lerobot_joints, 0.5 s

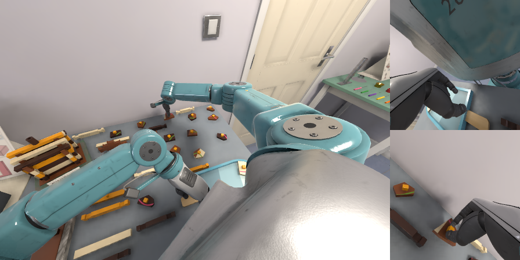R joints 72 49 -74 71 43 -60 60, 634 -419 66, 0 -1 -100, 88 -48 0, 3, tips 15 32 124, 16 57 126, 6 44 68. L joints 78 -12 -87 93 102 -77 -57, 206 -150 132, 0 -1 -100, 93 37 0, 19, tips 15 -24 125, 15 -71 126, 6 -44 74. Torso joints 295. Base. Head -50 46. Camera 125 -61 551, 45 -53 -72, -77 -64 0
{"right_j1.pos": 72.4, "right_j2.pos": 49.3, "right_j3.pos": -73.8, "right_j4.pos": 71.3, "right_j5.pos": 43.3, "right_j6.pos": -60.0, "right_j7.pos": 60.4, "right_grip.pos": 4, "right_thumb_x.pos": 15.0, "right_thumb_y.pos": 31.9, "right_thumb_z.pos": 124.1, "right_index_x.pos": 15.9, "right_index_y.pos": 57.1, "right_index_z.pos": 125.8, "right_middle_x.pos": 6.3, "right_middle_y.pos": 43.6, "right_middle_z.pos": 68.3, "left_j1.pos": 78.1, "left_j2.pos": -11.6, "left_j3.pos": -86.7, "left_j4.pos": 92.7, "left_j5.pos": 101.8, "left_j6.pos": -76.7, "left_j7.pos": -57.5, "left_grip.pos": 19, "left_thumb_x.pos": 15.2, "left_thumb_y.pos": -23.6, "left_thumb_z.pos": 124.6, "left_index_x.pos": 14.9, "left_index_y.pos": -70.6, "left_index_z.pos": 125.8, "left_middle_x.pos": 6.5, "left_middle_y.pos": -43.6, "left_middle_z.pos": 73.9, "t1.pos": 295.4, "forward.pos": 0.0, "left.pos": 0.0, "turn_left.pos": 0.0, "pan.pos": -49.9, "tilt.pos": 46.3}

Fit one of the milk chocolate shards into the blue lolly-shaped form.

{"right_j1.pos": 68.0, "right_j2.pos": 71.7, "right_j3.pos": -73.0, "right_j4.pos": 95.4, "right_j5.pos": 65.7, "right_j6.pos": -44.7, "right_j7.pos": 23.3, "right_grip.pos": 0, "right_thumb_x.pos": 15.3, "right_thumb_y.pos": 36.4, "right_thumb_z.pos": 123.0, "right_index_x.pos": 16.1, "right_index_y.pos": 51.6, "right_index_z.pos": 123.9, "right_middle_x.pos": 6.2, "right_middle_y.pos": 43.5, "right_middle_z.pos": 68.0, "left_j1.pos": 78.1, "left_j2.pos": -11.6, "left_j3.pos": -86.7, "left_j4.pos": 92.7, "left_j5.pos": 101.8, "left_j6.pos": -76.7, "left_j7.pos": -57.4, "left_grip.pos": 19, "left_thumb_x.pos": 15.3, "left_thumb_y.pos": -23.5, "left_thumb_z.pos": 124.6, "left_index_x.pos": 14.8, "left_index_y.pos": -70.4, "left_index_z.pos": 125.7, "left_middle_x.pos": 6.5, "left_middle_y.pos": -43.9, "left_middle_z.pos": 74.3, "t1.pos": 295.4, "forward.pos": -0.1, "left.pos": -0.3, "turn_left.pos": 0.0, "pan.pos": -49.9, "tilt.pos": 46.3}
